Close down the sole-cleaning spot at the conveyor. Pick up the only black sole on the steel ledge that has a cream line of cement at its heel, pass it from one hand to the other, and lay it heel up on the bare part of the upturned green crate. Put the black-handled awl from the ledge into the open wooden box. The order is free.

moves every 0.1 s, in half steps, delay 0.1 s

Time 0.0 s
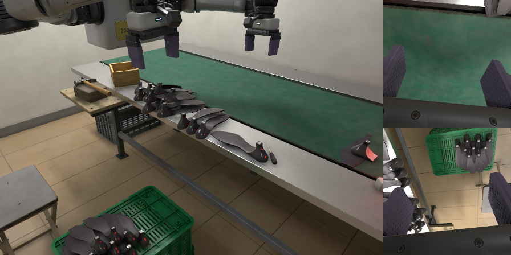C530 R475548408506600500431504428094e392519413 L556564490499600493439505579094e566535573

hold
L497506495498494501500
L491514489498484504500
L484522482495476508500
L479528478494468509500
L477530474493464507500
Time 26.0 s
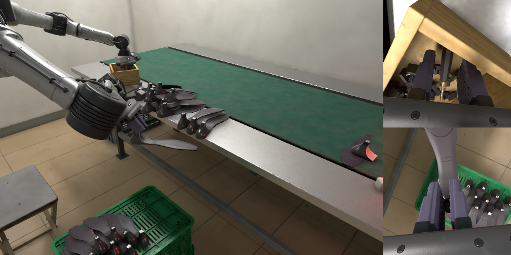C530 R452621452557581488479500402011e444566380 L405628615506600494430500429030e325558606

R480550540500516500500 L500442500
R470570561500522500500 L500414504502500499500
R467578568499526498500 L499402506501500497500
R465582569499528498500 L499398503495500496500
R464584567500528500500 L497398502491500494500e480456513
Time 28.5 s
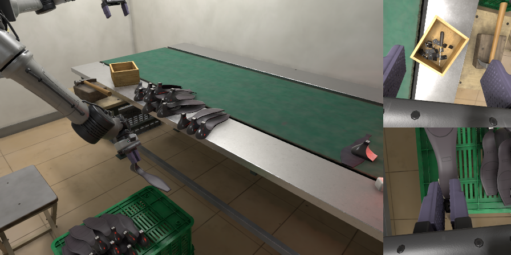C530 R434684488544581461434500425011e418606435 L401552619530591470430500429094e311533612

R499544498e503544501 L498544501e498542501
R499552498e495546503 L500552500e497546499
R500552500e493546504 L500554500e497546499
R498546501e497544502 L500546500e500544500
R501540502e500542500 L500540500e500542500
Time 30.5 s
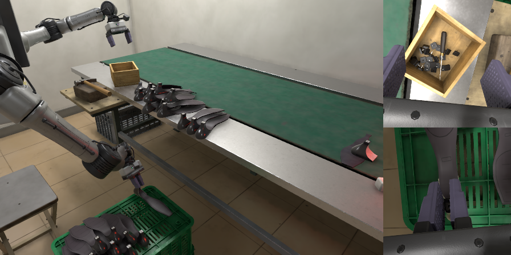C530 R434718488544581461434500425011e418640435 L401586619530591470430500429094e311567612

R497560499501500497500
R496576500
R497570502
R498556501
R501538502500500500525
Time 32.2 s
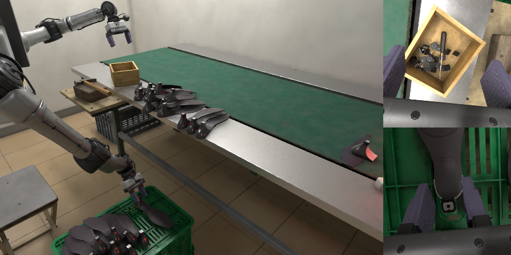C530 R434737488545580461434500425036e406644447 L401586619530591470430500429094e311567612

R486408516500500500540
R481396519500500500540e550482467
R474390526500500500540e544478480
R469396526498502501540
R473412524498502501533
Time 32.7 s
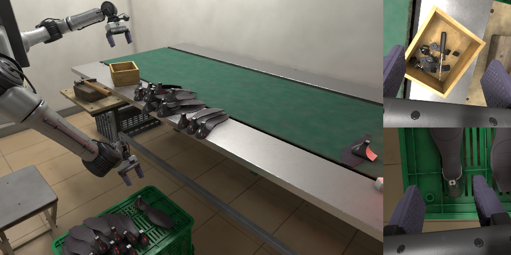C530 R427709494545581462434501425070e419640437 L401586619530591470430500429094e311567612

R478434518
R489464509
R497488502
hold
hold
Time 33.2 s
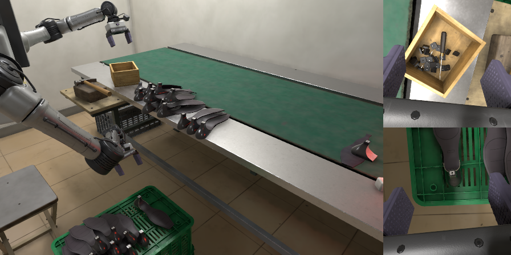C530 R425700496545581461434500425094e420638438 L401586619530591470430500429094e311567612

hold
hold
hold
hold
hold
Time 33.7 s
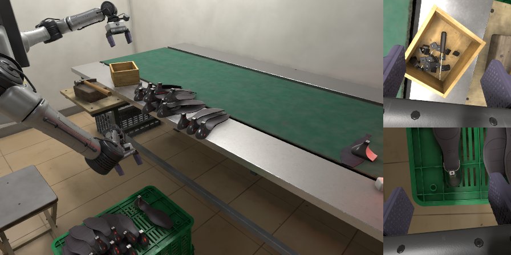C530 R425700496545580461434500425094e420638438 L401586619530591470430500429094e311567612

hold
hold
hold
hold
hold
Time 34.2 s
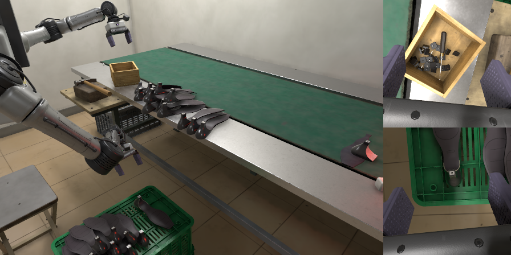C530 R425700496545581461434500425094e420638438 L401586619530591470430500429094e311567612

done
